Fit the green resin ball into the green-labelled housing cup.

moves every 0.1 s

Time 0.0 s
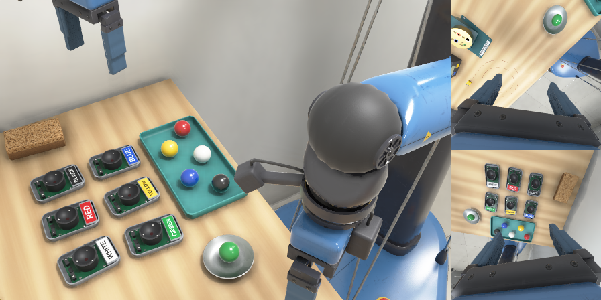C545 R447615411499600497425502566094e510583454 L523631322500600500552500585094e585586371

hold
R504502497499499500500
R510505492497496501500
R517509486496494502500
R523513481496493503494
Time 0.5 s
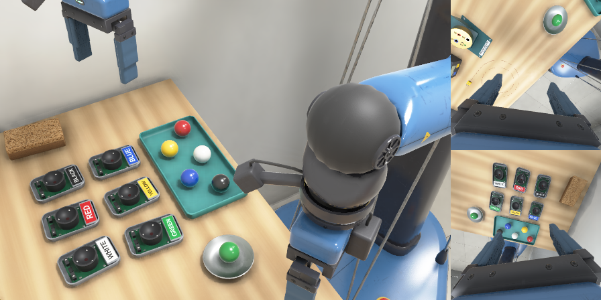C545 R452618406498600492421503561088e514585455 L523631322500600500552500585094e585586371

R528516478495492503500
R531519474494492502493
R533520472494492502500
R533521472494491503493
R533521473494491503500
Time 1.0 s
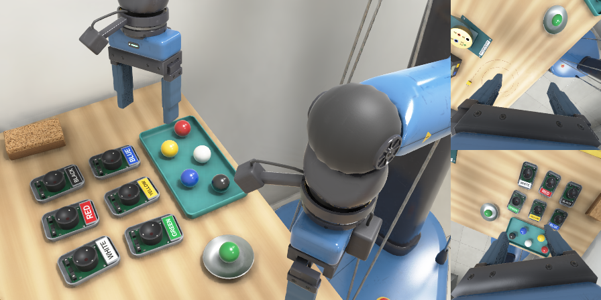C545 R469629391494598482412504547074e526589457 L523631322500600500552500585094e585585371

R533522473494492502494
R532523473494492502500
R532524473494491503493
R531525473494491503500
R530526473494492502494
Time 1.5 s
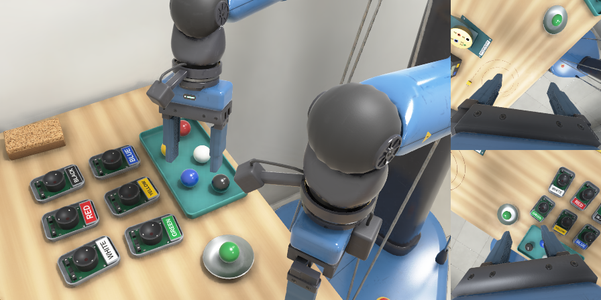C545 R487643376493595471405503531055e534591460 L523631322500600500552500585094e585586371

R528528474494492502500
R526530475494491503493
R522529478494492503500
R516526482495493502500
R509522488495493502500
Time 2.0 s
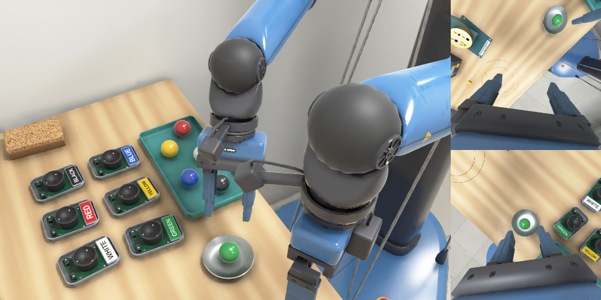C545 R498658364494592461401501517048e537591458 L523631322500600500552500585094e585586371

R503516493496494502500
R501509497497496501500
R500503498
hold
hold
R500500500
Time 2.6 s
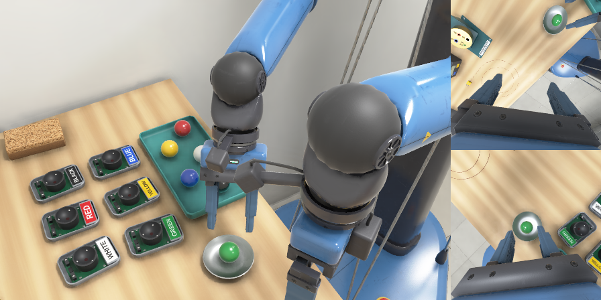C545 R499662363495590457401500512048e536591458 L523631322500600500552500585094e585586371

R499506497
R499512494
R499517492
R499520491
R499518492
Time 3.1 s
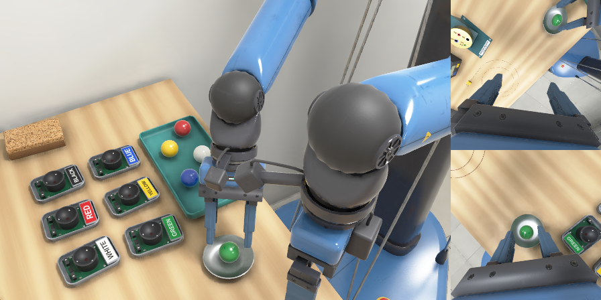C545 R498669359495590457401500512048e534589452 L523631322500600500552500585094e585586371

R500514494
R500509496
R500505497
R500503499
hold
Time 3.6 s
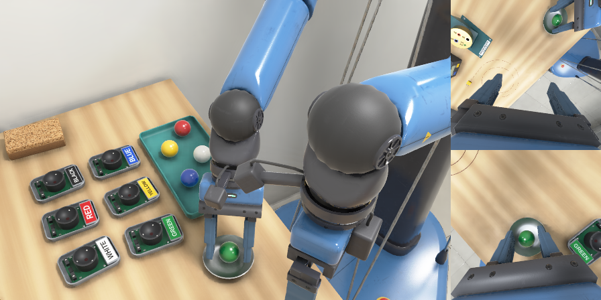C545 R498674357495590457401500512048e532587448 L523631322500600500552500585094e585586371

hold
R500499500500500500481
hold
hold
hold
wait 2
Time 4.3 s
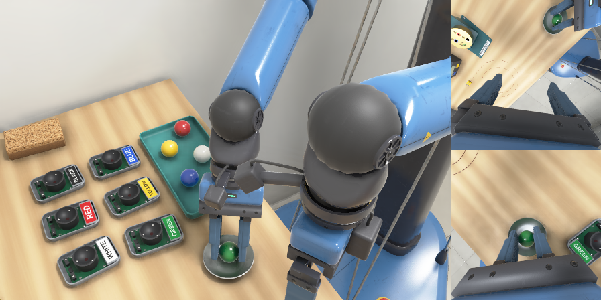C545 R498674357495590457401500512032e532587448 L523631322500600500552500585094e585586371

hold
hold
R499492501500501500500
R497484502500502500500
R491478505500502500500
R484475509500503500500
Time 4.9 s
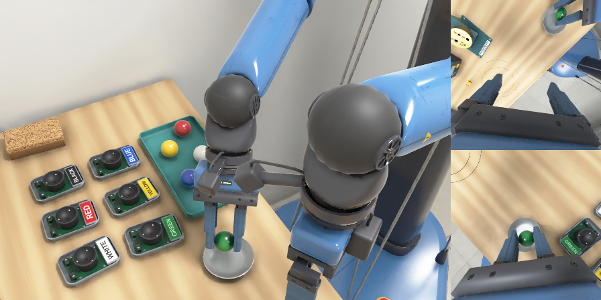C545 R495667358494590457401500515032e533589451 L523631322500600500552500585094e585586371

R473475514500504500500
R463478519500505500500
R458484521499505500500
R458492522500504500500
R463499519500504501500
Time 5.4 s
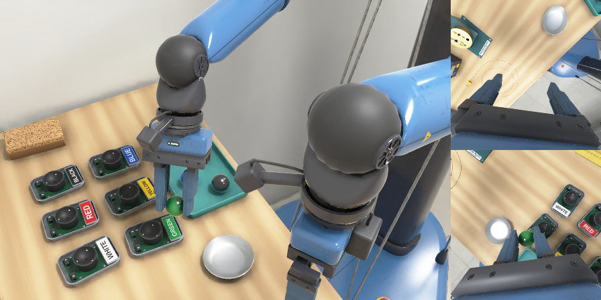C545 R475658369491590457403501523032e530589456 L523631322500600500552500585094e585586371

R469502514500504501500
R479506509500503500500
R487507504500502500500
R495505502
R498501501500501501500
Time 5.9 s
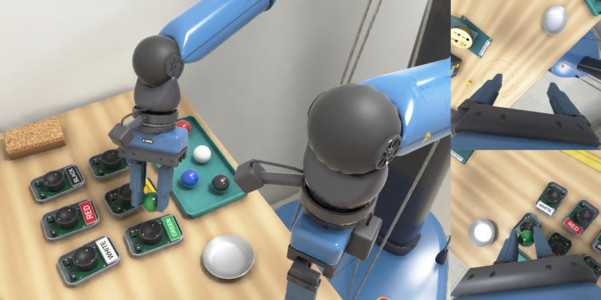C545 R466661373489590458404500527032e525588455 L523631322500600500552500585094e585586371

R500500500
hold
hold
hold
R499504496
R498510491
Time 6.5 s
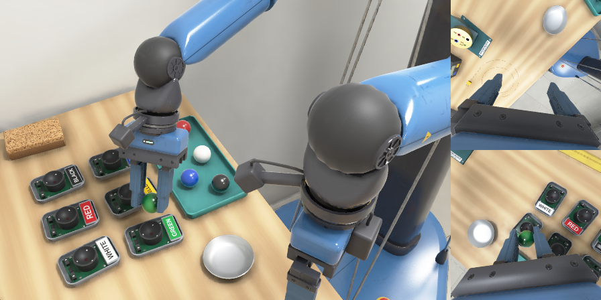C545 R466662372488590458404500527032e525588454 L523631322500600500552500585094e585586371

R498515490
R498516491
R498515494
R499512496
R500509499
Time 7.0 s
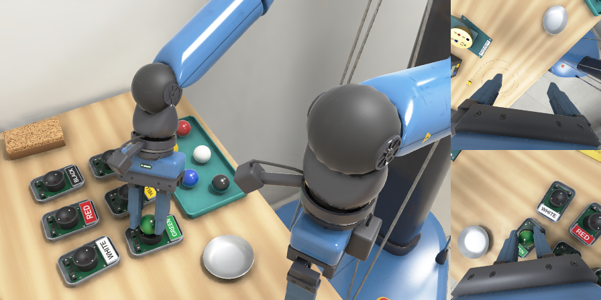C545 R465670368488590458404500527032e520585448 L523631322500600500552500585094e585586371

R500505500
hold
R500500500
hold
hold
R500499500500500500521
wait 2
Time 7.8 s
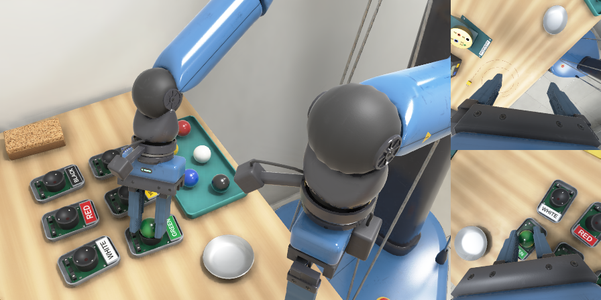C545 R465671367488590458404500527032e519584447 L523631322500600500552500585094e585586371

hold
hold
hold
hold
R501494501
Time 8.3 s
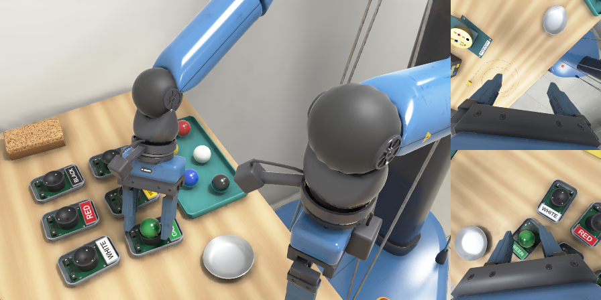C545 R465671367488590458404500527053e519584447 L523631322500600500552500585094e585586371

R501486501
R501478503
R501472505
R502465509
R503461512
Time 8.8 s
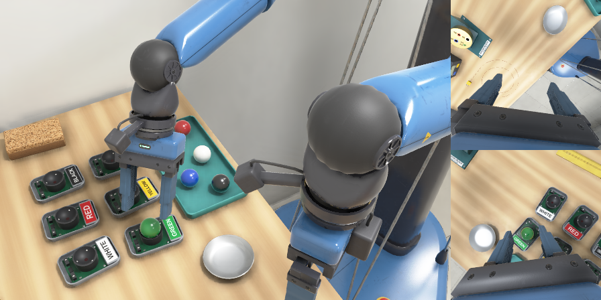C545 R466658370488590458404500527053e525588453 L523631322500600500552500585094e585585371

R504465512
R503472511
R502480509
R502486506
R501493503
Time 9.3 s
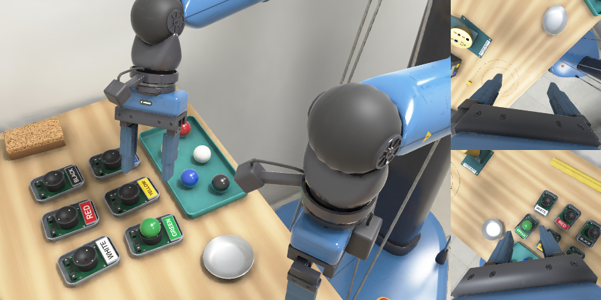C545 R467644375488590458404500527053e529590459 L523631322500600500552500585094e585585371

hold
R500499500
hold
hold
hold
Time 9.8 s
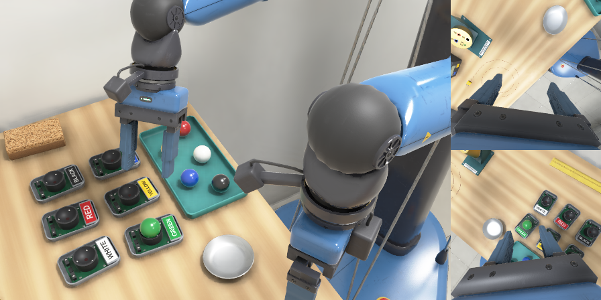C545 R467643376488590458404500527053e529590459 L523631322500600500552500585094e585586371

hold
hold
hold
hold
hold
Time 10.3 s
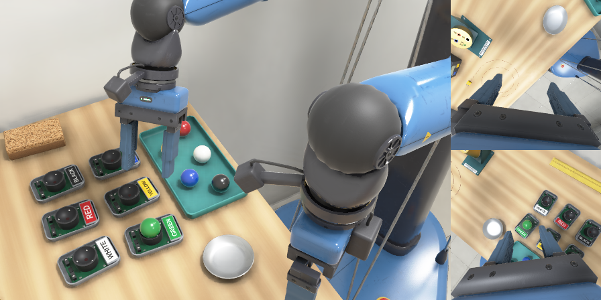C545 R467643376488590458404500527053e529590459 L523631322500600500552500585094e585586371

done
